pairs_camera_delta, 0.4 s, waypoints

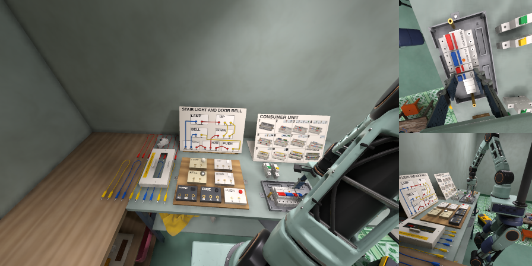R 475 284 630, 1 75 66, 5 -66 75, 44. Base. Camera 696, 0 -76 -65

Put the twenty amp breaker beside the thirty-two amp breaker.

position x=-1 y=+8 z=+7 rotation rx=+0.0 ry=+0.0 rz=+0.0 grip=-12 | base forward=+0 left=+0 turn_left=+0.0
